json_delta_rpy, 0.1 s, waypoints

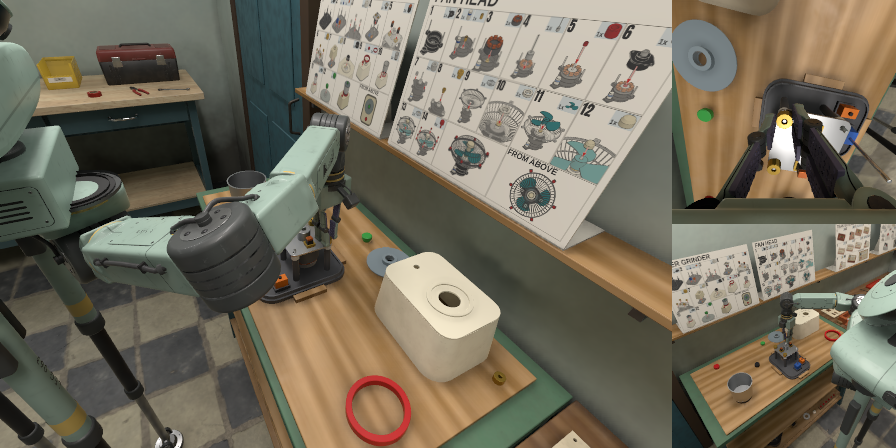R 657 -37 137, 0 0 -100, -98 -20 0, 20. Base. Camera 365 -591 615, 40 71 -58, 88 -47 3

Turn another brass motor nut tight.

{"arm": {"position": {"x": -0.1, "y": 0.1, "z": 0.7}, "rotation": {"roll": 0.0, "pitch": -0.1, "yaw": -6.5}, "grip": 0.10}, "base": {"forward": -0.3, "left": 0.6, "turn_left": 0.0}}
